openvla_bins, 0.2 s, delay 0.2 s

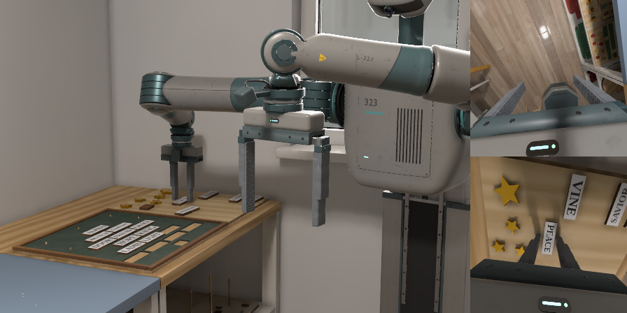R -169 129 2345, 0 98 17, 91 7 -40, 42. L 77 89 1189, 0 98 18, -78 -11 61, 128. Camera 572, 0 -98 -18

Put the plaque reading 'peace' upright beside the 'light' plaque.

128 128 128 129 128 128 84 128 128 128 128 128 128 255
